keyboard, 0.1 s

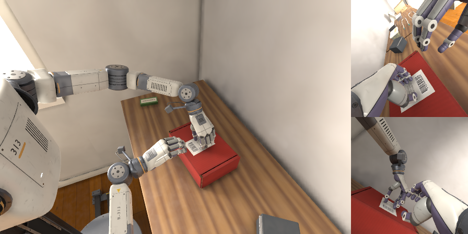R -25 572 418, 72 58 39, 51 -82 28, 41, tips 15 19 124, 21 74 125, 4 75 125, -12 74 122, -27 77 109. L 66 628 491, 0 100 1, -48 -1 88, 33, tips 15 -23 124, 21 -71 126, 4 -71 125, -12 -71 122, -28 -73 109. Camera 735, -4 69 72, 100 6 0

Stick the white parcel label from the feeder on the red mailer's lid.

R> s1 L> a7 s4
